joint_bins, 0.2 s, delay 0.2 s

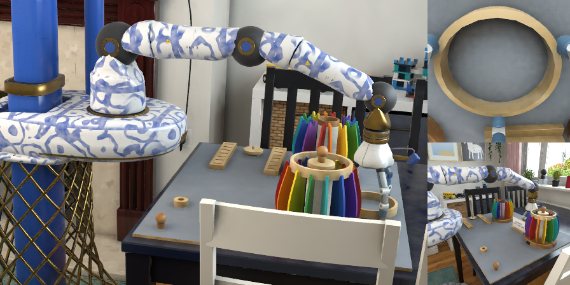R joints 3 80 -8 33 9 67 117, 710 -56 30, 1 1 -100, -58 -82 -2, 124, tips 0 -72 147, 60 34 147, -60 35 147. Torso joints 524. Base. Camera 632 -1666 640, -18 94 -29, 98 20 4

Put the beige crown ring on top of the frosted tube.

127 113 127 137 128 134 128 196 128 128 128 128 128 128 128 128 128 128 128 128 128
